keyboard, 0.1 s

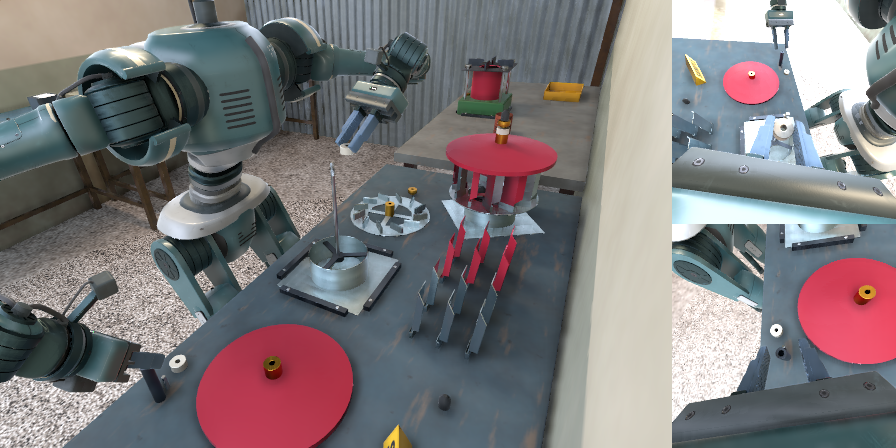R -311 454 397, 21 79 58, 94 0 -35, 41. L 9 266 726, -59 64 -49, -64 0 77, 26. Base. Camera 561, -3 52 85, 100 6 0

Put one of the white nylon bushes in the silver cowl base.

L> a9 s5 e1 x26
